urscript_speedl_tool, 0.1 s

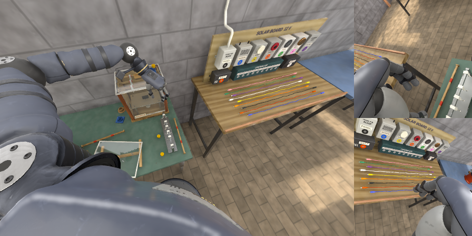R 490 145 221, 0 100 0, 36 0 93, 96, tips 15 -12 123, 21 106 124, 4 106 125, -13 107 122, -28 104 102. L -97 440 416, 0 100 0, -93 0 36, 43, tips 15 -18 125, 24 -75 126, 6 -76 125, -10 -41 66, -22 -39 59. Base. Head 21 56. Camera 1527, 0 83 55, 100 0 0

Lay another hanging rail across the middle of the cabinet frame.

speedl(in_tool([0.000, 0.000, 0.000, 0.00, 0.00, 0.00]), a=5) # right
rq_move(0) # right
set_thumb([0.000, 0.000, 0.000]) # right
set_index([0.000, 0.000, 0.000]) # right
set_middle([0.000, 0.000, 0.000]) # right
set_ring([0.000, 0.000, 0.000]) # right
set_little([0.000, 0.000, 0.000]) # right
speedl(in_tool([0.000, 0.000, 0.000, 0.00, 0.00, 0.00]), a=5) # left
rq_move(142) # left
set_thumb([0.000, 0.000, 0.000]) # left
set_index([0.000, 0.000, 0.000]) # left
set_middle([0.000, 0.000, 0.000]) # left
set_ring([0.000, 0.000, 0.000]) # left
set_little([0.000, 0.000, 0.000]) # left
set_base([0.003, 0.000, 0.61])
set_head([0.00, 0.00])
